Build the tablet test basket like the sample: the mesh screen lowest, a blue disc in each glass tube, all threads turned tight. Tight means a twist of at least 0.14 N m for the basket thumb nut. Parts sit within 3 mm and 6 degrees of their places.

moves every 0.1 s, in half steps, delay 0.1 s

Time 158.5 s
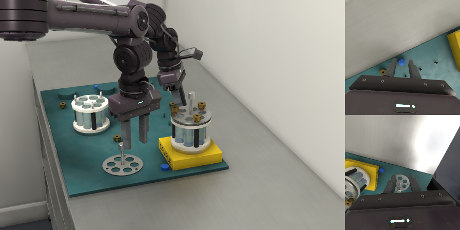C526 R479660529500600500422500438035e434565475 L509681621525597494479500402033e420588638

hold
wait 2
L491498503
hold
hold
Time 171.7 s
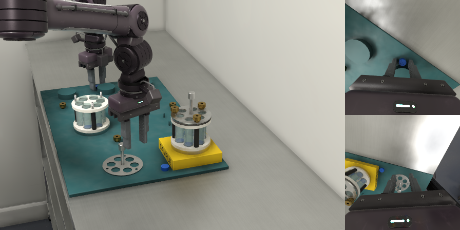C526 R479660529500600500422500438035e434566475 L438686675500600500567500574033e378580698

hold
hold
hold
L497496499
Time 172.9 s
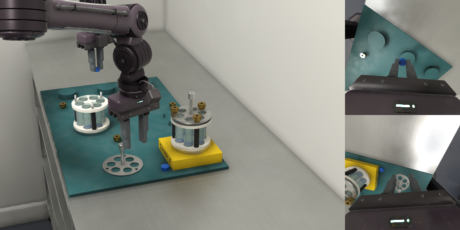C526 R479660529500600500422500438035e434566475 L440666666499600499571501571019e378571697

L513474402498514505500e563470451
L513480402495514504500e563468445
L513486402495514504500e559484446
L513490397495514504500e561498441
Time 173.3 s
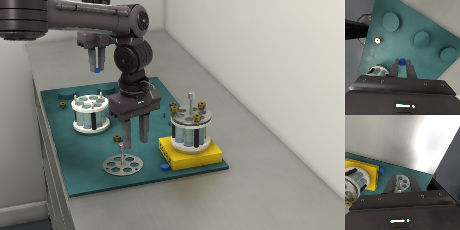C526 R479660529500600500422500438035e434565475 L444659641495600497578506562019e393565685

L514494399497514503500e560500437
L512496400497516503500e555500435
L511498402497514503500
L511500409497512503500e546500428
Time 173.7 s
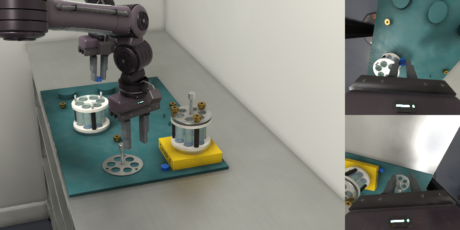C526 R479660529500600500422500438035e434565475 L447658621492600495584509553019e403564674

L509506431497510503500e533490434
L506512453498508501500e523498453
L502516478e514508475
L497518497
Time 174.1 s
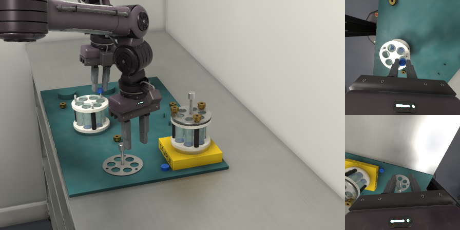C526 R479660528500600500422500438035e434565475 L450660605489599495588512547019e410564661

L497510503
hold
hold
hold
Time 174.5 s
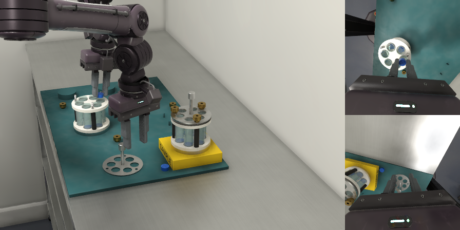C526 R479660529500600500422500438035e434565475 L450662604490599494588512546019e411565661

L496504501
L497510503
L497510503
L498506501
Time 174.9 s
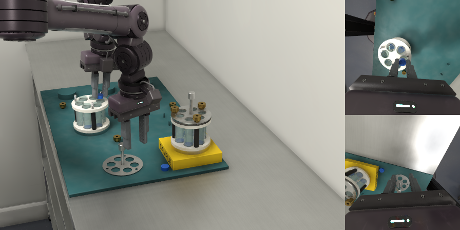C526 R479660528500600500422500438035e434565475 L450664604489599495588512546019e411566661

L499502503
L501500502502500495500
L499500503506500487500
L496502501509500479500
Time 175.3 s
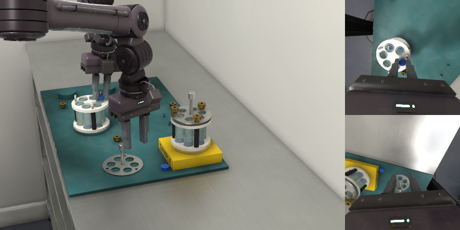C526 R479660529500600500422500438035e434565475 L450665605492600496588509546019e411566661

hold
L496500500502500495500
hold
hold
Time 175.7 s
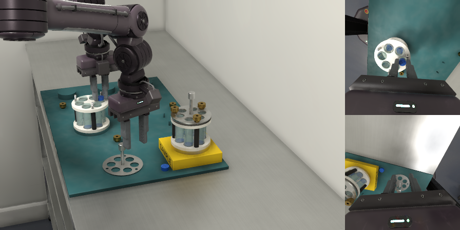C526 R479660529500600500422500438035e434565475 L450665605500600500588500547019e411565661

hold
hold
hold
L495500504
hold
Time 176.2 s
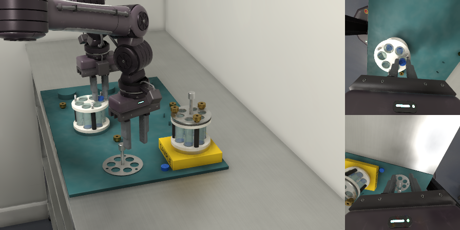C526 R479660529500600500422500438035e434565475 L450665604500600500588500547019e411565661

hold
hold
L496498501500500500510
hold
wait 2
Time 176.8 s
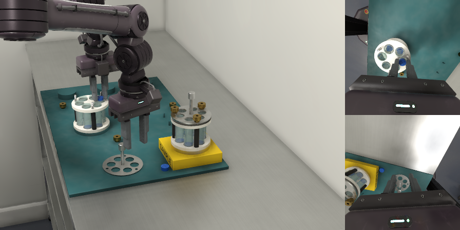C526 R479660529500600500422500438035e434565475 L450665605500600500588500547019e411565661

hold
hold
R498498501499520498500 L498490501
R498498501499556498500 L498472501
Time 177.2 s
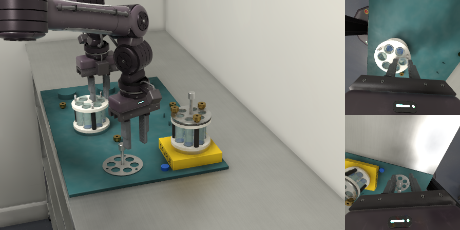C526 R479660529500600500422500438035e434565475 L450665605500600500588500547029e411565661

R496498501500582500500 L492464520500504500506
R496498501500590500500e506506504 L483466551500508500500e471474538
R497498503500592500500 L474478580500514500500e459476556
R497496503500592500500 L470490597500516500500e451484565
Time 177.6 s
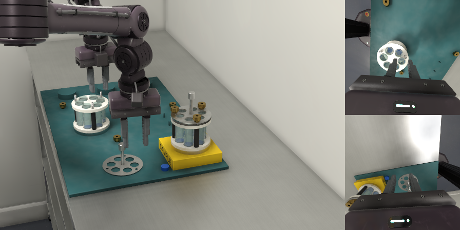C526 R480660528500600500401500487035e434567475 L448659609500600500590500544029e407561665

R496498501500590500500 L469496601500518500500e448492566
R498498501497590499500 L469498601500518500500e443494564
R499500503500574500497 L468500599500518500500e440496558
R505498509504542499500 L470500598500518500500e438498553
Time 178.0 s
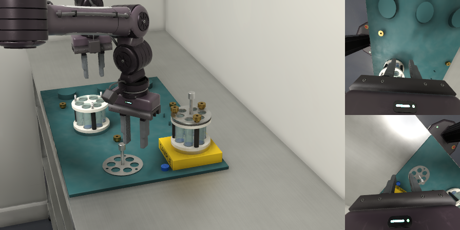C526 R479660529500600500415500553035e435569474 L442658631500600500595500532035e395558681

R513498517505522496500 L469500601500518500500e435502550
R520500527506522493500 L469500601500518500500e437504543
R527500533505528492500 L469500601502518499500e437508538
R532502535507530489500 L469500601502518499500e436524541
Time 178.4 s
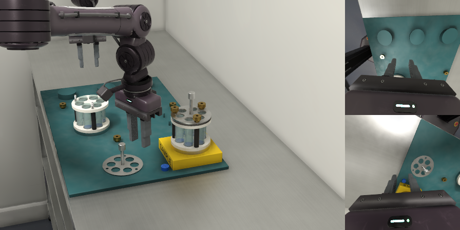C526 R483660532503600503432500573032e436569475 L436658653500600499598500518035e379558692

R532508535507530489500 L470498598500518500500e438528536
R532514535507532489500 L470500597501516502500
R533522532507532489500 L474500584503514501500
R533534531507530489500 L479500570502514499500
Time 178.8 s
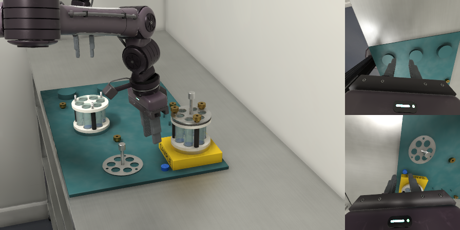C526 R491663541513599506454500589032e440571481 L429658677500600499600500504035e362564701

R525544523503524490500 L484504549500510500500
R516548515502516493500 L491508527
R507542508502508495500 L495508510502502499500
R502530499 L496504501
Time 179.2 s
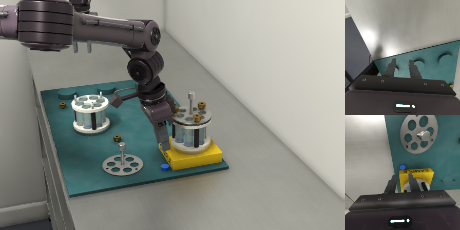C526 R496671546519598506468501595032e444574485 L426659686500600499600500498035e358565702

R497516497e505502509
L499498496500500500500
hold
hold
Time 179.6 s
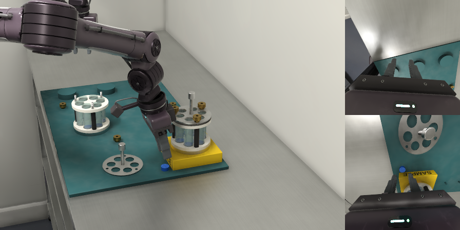C526 R496676546520598506470500595032e444576486 L426660687500600500600500497035e358566702

R500498500 L498498501
R500512500
R499538498
R499548498
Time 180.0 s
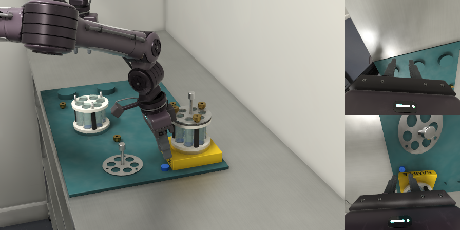C526 R497678546520598506469500595032e445577487 L426660687500600500600500497035e358566702

R497538499e507530508
R497520499e503522503
R497510497e505510507
R497504499e505504509
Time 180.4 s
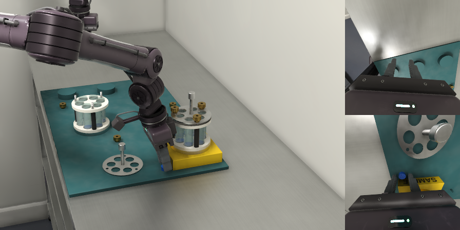C526 R497685546520598506469500595032e446581487 L426660687500600500600500497035e358566702

Re505506507
L497500499
hold
R499498498500500500479
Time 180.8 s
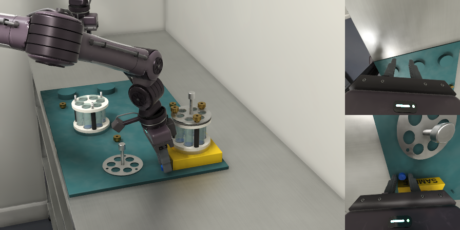C526 R497686546520598506469500595032e446582487 L426660687500600500600500497035e358565702

hold
R497498499
hold
hold
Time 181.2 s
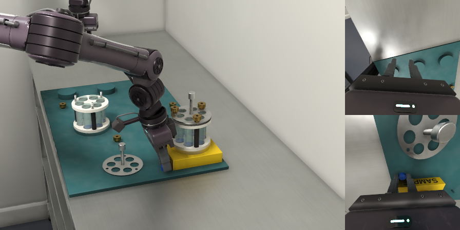C526 R497686546520598506469500595019e446582487 L426660687500600500600500497035e358565702

hold
R497490499
R497474499
R498448501
R496422501500498500500
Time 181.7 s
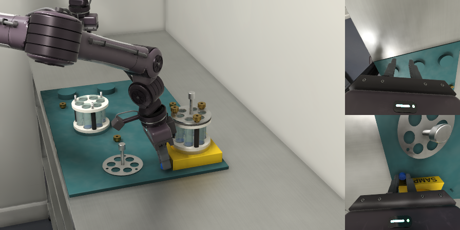C526 R497682546520598506469500595019e445580486 L426660687500600500600500497035e358565703

R483414513498492501500
R467422527498480501500e496468501
R455440540497470499500e498466505
R449458547497466499500e502474510
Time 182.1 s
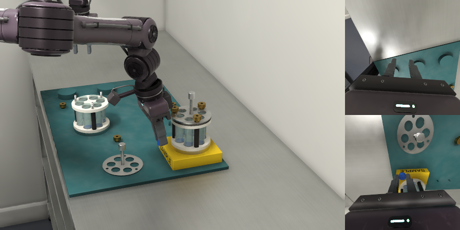C526 R493667549520598507462501593019e443575484 L426660687500600500600500497035e358566702

R445472546496466500500e508486516
R445480546497466499500e509490518
R447488547497464499500
R445490548497464499500
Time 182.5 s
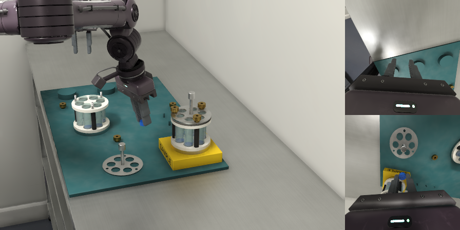C526 R480659561519598510437504578019e444570487 L426660687500600500600500497035e358566702

R445492546499466498500
R445496546499466498500
R446496545499464498500
R446498545499464498500e514488538
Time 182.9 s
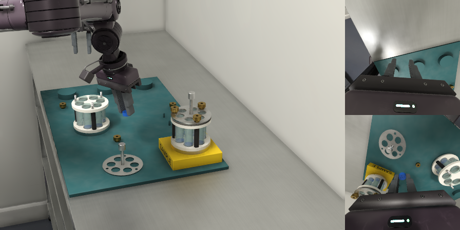C526 R470658570517598513421506561019e446569491 L426660687500600500600500497035e358566702

R446500545499466498500
R447498547499466498500
R445498546499466498500
R445498546499464498500
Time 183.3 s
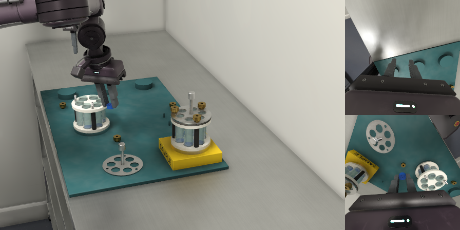C526 R457658582514598517406508534019e450566501 L426660687500600500600500497035e358566702

R446500545499464498500
R446500545501466497500e510492550
R446498545501466497500
R448498543501466497500
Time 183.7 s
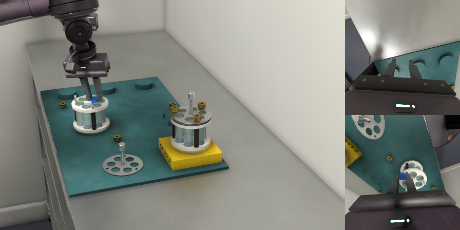C526 R447658591512597519401510511019e452565509 L426660687500600500600500497035e358566702

R454504536501472497500
R464510528501478497500
R477516517501484497500
R489518506
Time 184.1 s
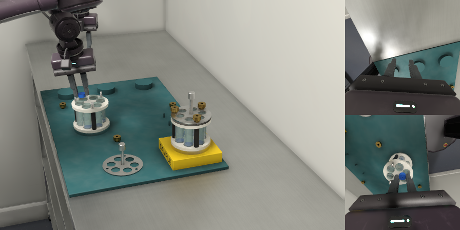C526 R437659600509597522401512489019e453565519 L426660687500600500600500497035e358566702

R497514499
hold
hold
R499498496
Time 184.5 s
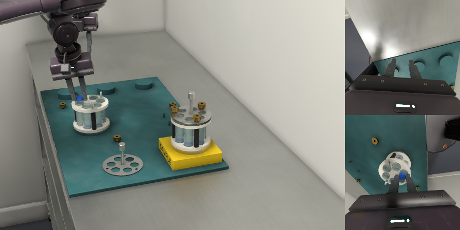C526 R436662601509597522402512487019e454567521 L426660687500600500600500497035e358566702

hold
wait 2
R500498496
hold
R500500496
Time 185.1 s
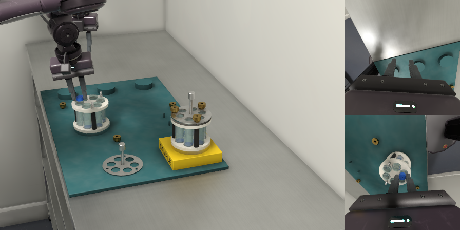C526 R436662600509597522402513487019e453567521 L426660687500600500600500497035e358566702

R499500496
hold
hold
R496502501
R494508502
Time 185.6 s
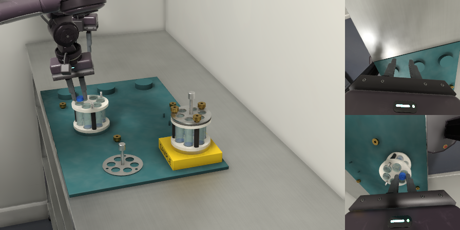C526 R436662600509597522402512487019e454567521 L426660687500600500600500497035e358566702

R496508501
R497504499
R497502497499500503500
R494502496500500506500
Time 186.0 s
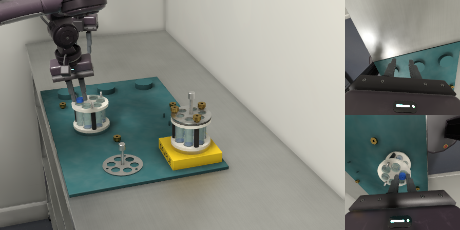C526 R436664601509597522402512487019e454568522 L426660687500600500600500497035e358566702

R497502497499500513500
R499502498497500520500e501506491
R501502497499500515500
hold
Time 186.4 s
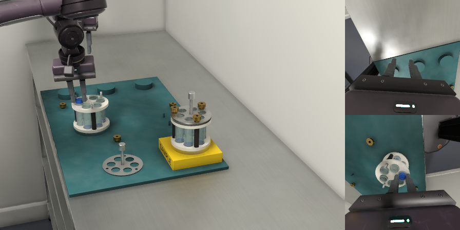C526 R435665601500598521401503487019e454569520 L426660687500600500600500497035e358566702

hold
hold
R497498499
hold
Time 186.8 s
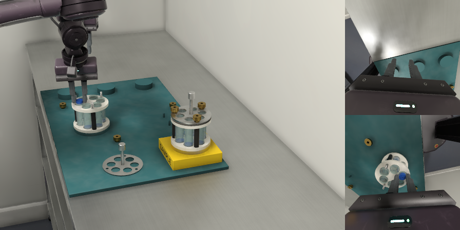C526 R436665601497598521401500487019e454570519 L426660687500600500600500497035e358566702

hold
R497500499
hold
hold
hold
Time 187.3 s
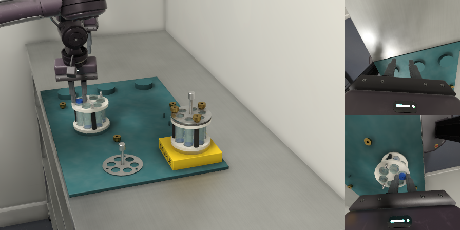C526 R435665601498598521401500487019e454570520 L426660687500600500600500497035e358566702

R499498496500500500510
hold
hold
hold
hold
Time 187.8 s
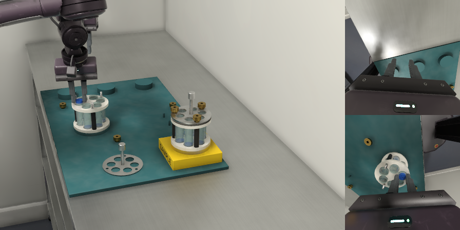C526 R435665601497598521401500487026e454570520 L426660687500600500600500497035e358566702

hold
R499490498
R499474498
R500452506497500499500
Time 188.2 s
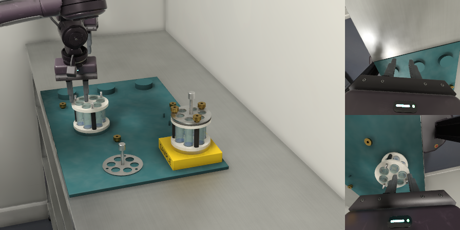C526 R435664601498598521401500487029e454569519 L426660687500600500600500497035e358566702

R506432521491500499500
R514434544487500499500e487454569
R522456566480500499500e481460605
R524478572478500498500
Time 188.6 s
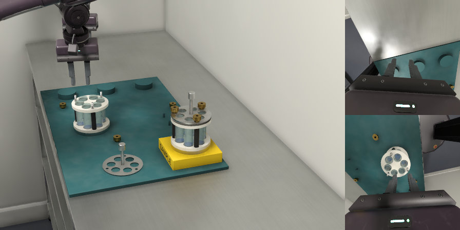C526 R437652606498599515401500487029e452561526 L426660687500600500600500497035e358565702

R519494563480500499500
R513502542487500499500e472486579
R507508519e477484547
R503508503499500498500
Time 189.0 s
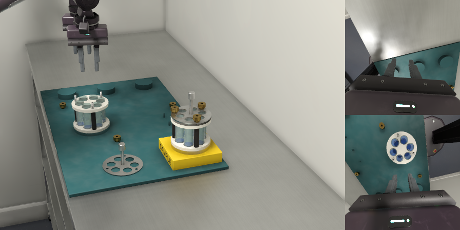C526 R442650621499600500401499486029e446557549 L426660688500600500600500497035e358565702

hold
hold
hold
hold
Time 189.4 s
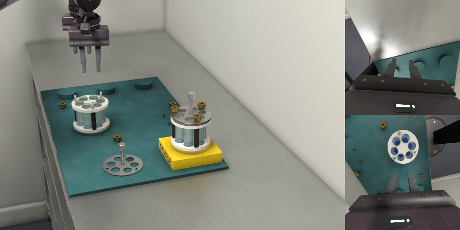C526 R442651621500600500401500487029e445556551 L426660687500600500600500497035e358565702

R504498482500500500503
R511498460
R524498432
R531500412e515492426
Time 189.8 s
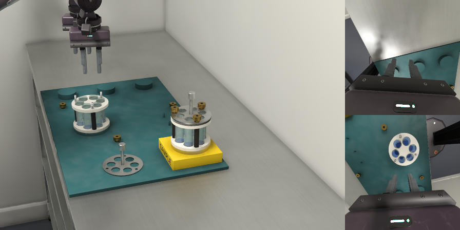C526 R444651618500600500401500486029e446556547 L426660687500600500600500497035e358566702

R534498402e512490417
R535498400e509494414
R535498398e502496412
R535500398
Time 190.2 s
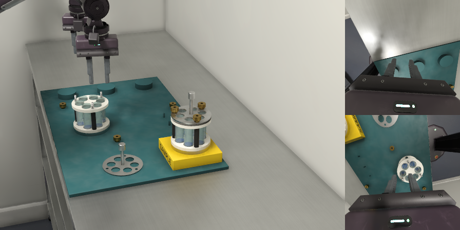C526 R453651595500600500401500487032e449554523 L426660687500600500600500497035e358566702

R535502400
R535504400
R535510398e484506421
R535516400e480508429
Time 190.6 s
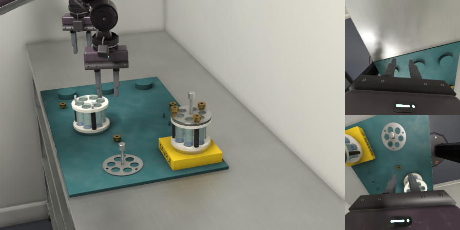C526 R461652573500600500401500487032e446555503 L426660687500600500600500497035e358566703

R534528407
R529540417
R522546439e497540463
R513548461e504544477
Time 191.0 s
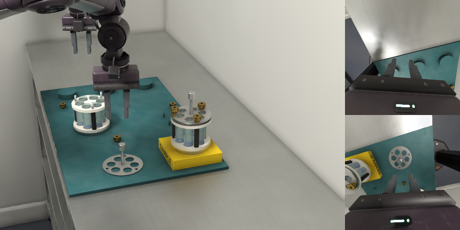C526 R468659554500600500401500486032e443561490 L426660687500600500600500497035e358566702

R504538482e507528495
R500524494
R497510499
R497502499
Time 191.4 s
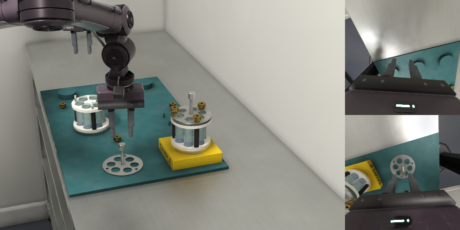C526 R470666550500600500401500486032e444565488 L426660687500600500600500497035e358566702

hold
hold
R497522499e508518505
R497542499e513536506
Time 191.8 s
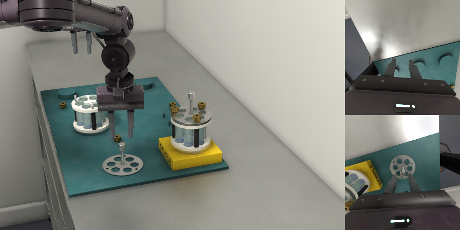C526 R470667550500600500401500487032e444565488 L426660687500600500600500497035e358566702

R497540499
R499526498
R497514499
R497508499
